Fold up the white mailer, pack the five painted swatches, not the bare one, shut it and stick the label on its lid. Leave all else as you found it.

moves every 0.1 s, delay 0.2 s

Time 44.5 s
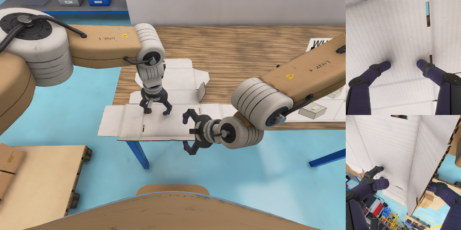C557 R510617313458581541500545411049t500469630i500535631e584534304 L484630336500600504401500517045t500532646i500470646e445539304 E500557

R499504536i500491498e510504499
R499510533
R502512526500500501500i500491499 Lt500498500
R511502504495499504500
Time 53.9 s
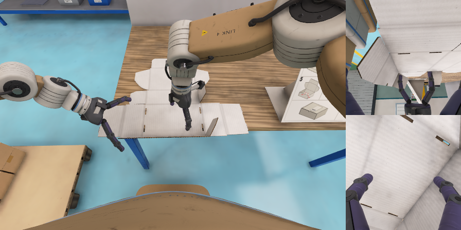C558 R508629327500600499545499411110t500437646i500563647e548532300 L461628318570571501498501600126t500600627i500399629e379547282 E500557

R501505498i500499500e497506498 L500486524
L503484532
L507483533
L515484529
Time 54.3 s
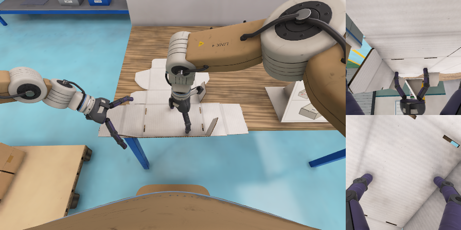C557 R508631328500600500545500411111t500436646i500564646e548534301 L461625325571571502498500600126t500600627i500399629e383545286 E500557

L523486525
Rt500499500 L530491517
Ri500498501 L532493509500499500500
L509490505498499495500
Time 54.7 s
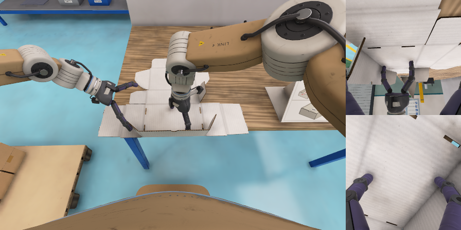C557 R507631328500600500545500411111t500437646i500564646e548534301 L470619338571571501498500600126t500600627i500398629e392543293 E500557

Ri500497501 L476485505495499490500i500501501
L460486504493499488500
L460490502491499488500
Ri500497501 L469500499488498490500
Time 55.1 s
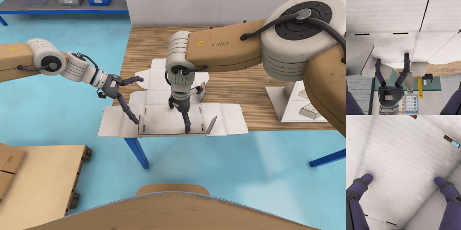C557 R507631328500600500545500411111t500437646i500564646e547534301 L467615340577564499498505600126t500600627i500399629e389544292 E500557

L478510496486498493500
Ri500496501 L482515495484499495500
L483515495484499495500
R502503497505500500500t500499500 L491511497488499496500
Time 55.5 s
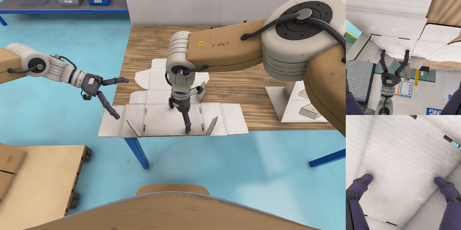C557 R507631328500600500545500411111t500437646i500564646e548534301 L454616339585552490497524597126t500600627i500399630e392550292 E500557

R502502495511500500500i500496502 L500506499492499497500
R502501495514500501500 L504504500494499498500
R502501495515500502500 L505504500495499498500
R501502496511500502500i500496502 L504502499496500498500
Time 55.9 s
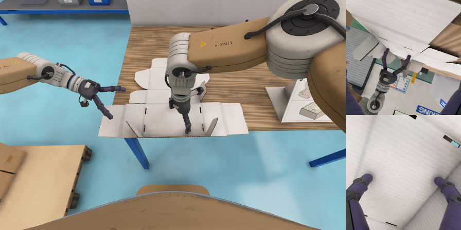C558 R508630327501599511545510411111t500436646i500563646e551532302 L451621339588544483497541591126t500600627i500399630e400556295 E500557

R501504498506500501500i500496502
hold
L501498499
Rt500501500
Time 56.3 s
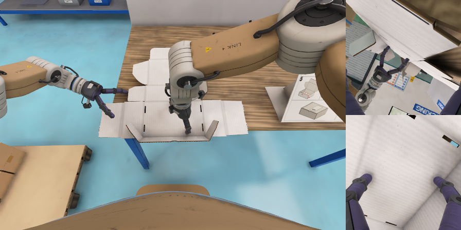C557 R507629326501598520545517412111t500435646i500563646e551531302 L451622339589542481498544590126t500600627i500399630e403558296 E500557

L503498498
L517496499500499499500
L535495500499498497500
Rt500501500 L538495500
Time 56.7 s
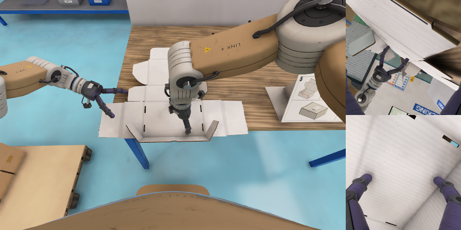C557 R508629326501598520545517412111t500436646i500563646e551531302 L453622339589542481498544590126t500600627i500399630e403558296 E500557

Rt500502500 L530496499499499499500
L524496499499499499500
Ri500496502 L523496499
L524496499499500499500
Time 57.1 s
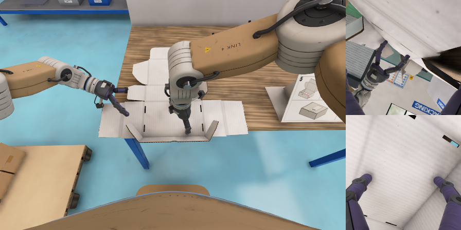C557 R508629326501598520545517412111t500436645i500564646e551531302 L466621340591539483497546589126t500601627i500399630e406559297 E500557

Rt500502501 L523496499
R501506500497500501500 L515496498
R501508502491500501500i500495502 L508495497t500500501
R501509503488500501500 L503494497
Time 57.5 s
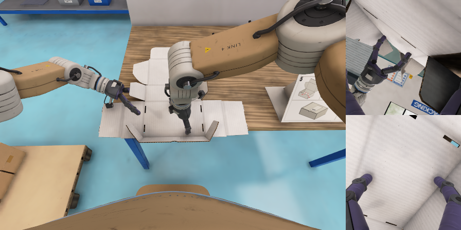C557 R507629326501598519545517412111t500436646i500563647e551531302 L475619340591537482498547588126t500601627i500399630e408560297 E500557

R501509502488500501500t500502501 L502492496t500498502
R501508500491500501500 L502489494503500500500
Ri500497501 L502486491505501500500
Rt500504501i500494501 L500487488507504500500t500497503
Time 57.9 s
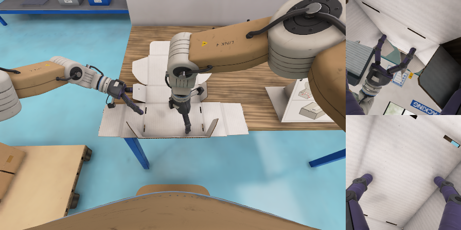C558 R507630327500600501544501410111t500437646i500564647e549534301 L476617338591537483497547588126t500602626i500399630e405559296 E500557

R501505497t500508502i500488502 L498491486509507499500t500496503
Rt500510501i500485502 L497493485510508499500
Rt500509501i500486502 L497494485510509498500
Rt500508501i500487502 L496498486511509498500t500496503
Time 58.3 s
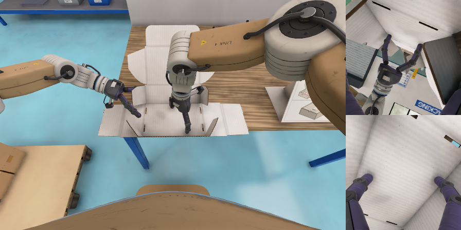C558 R507630328499600501544501410110t500438646i500564647e549534301 L475614333591538481503539592126t500602626i500399630e398557294 E500557

Rt500505501i500491501 L496501487511510497500t500496503
Rt500503501i500493501 L495504488511510496500
Rt500502501i500495501 L495505489512510496500t500495504
Rt500501501i500496501 L497508490513507497500
